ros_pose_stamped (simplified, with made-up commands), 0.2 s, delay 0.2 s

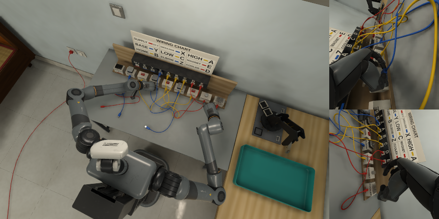R 569 -297 1005, 48 -26 -84, 65 74 14, 16, tips 18 23 107, 26 69 109, 6 44 75, -13 40 67. L 637 151 840, 54 2 -84, -27 95 -15, 3, tips 16 -32 107, 25 -57 109, 6 -46 63, -14 -43 56. Base. Camera 95 -193 2108, 31 14 -94, 41 -91 0
right_pose: {position: {x: 0.5694, y: -0.2966, z: 1.0053}, orientation: {x: 0.357, y: 0.890, z: -0.031, w: 0.280}}
right_gripper: {position: 0.0163}
right_thumb: {thumb_x: 0.0176, thumb_y: 0.0234, thumb_z: 0.1071}
right_index: {index_x: 0.0260, index_y: 0.0690, index_z: 0.1087}
right_middle: {middle_x: 0.0056, middle_y: 0.0435, middle_z: 0.0751}
right_ring: {ring_x: -0.0131, ring_y: 0.0399, ring_z: 0.0666}
left_pose: {position: {x: 0.6369, y: 0.1507, z: 0.8400}, orientation: {x: -0.151, y: 0.947, z: -0.032, w: 0.280}}
left_gripper: {position: 0.0030}
left_thumb: {thumb_x: 0.0160, thumb_y: -0.0317, thumb_z: 0.1075}
left_index: {index_x: 0.0248, index_y: -0.0569, index_z: 0.1094}
left_middle: {middle_x: 0.0056, middle_y: -0.0456, middle_z: 0.0627}
left_ring: {ring_x: -0.0136, ring_y: -0.0433, ring_z: 0.0561}
base: {forward: 0.0000, left: 0.0000, turn_left: 0.000}

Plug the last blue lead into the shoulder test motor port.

right_pose: {position: {x: 0.5694, y: -0.2967, z: 1.0052}, orientation: {x: 0.357, y: 0.890, z: -0.031, w: 0.280}}
right_thumb: {thumb_x: 0.0177, thumb_y: 0.0226, thumb_z: 0.1076}
right_index: {index_x: 0.0258, index_y: 0.0690, index_z: 0.1086}
right_middle: {middle_x: 0.0056, middle_y: 0.0435, middle_z: 0.0752}
right_ring: {ring_x: -0.0133, ring_y: 0.0403, ring_z: 0.0660}
left_pose: {position: {x: 0.6375, y: 0.1507, z: 0.8352}, orientation: {x: -0.152, y: 0.943, z: -0.054, w: 0.290}}
left_gripper: {position: 0.0000}
left_thumb: {thumb_x: 0.0186, thumb_y: -0.0409, thumb_z: 0.1035}
left_index: {index_x: 0.0248, index_y: -0.0478, index_z: 0.1043}
left_middle: {middle_x: 0.0056, middle_y: -0.0456, middle_z: 0.0626}
left_ring: {ring_x: -0.0135, ring_y: -0.0434, ring_z: 0.0562}
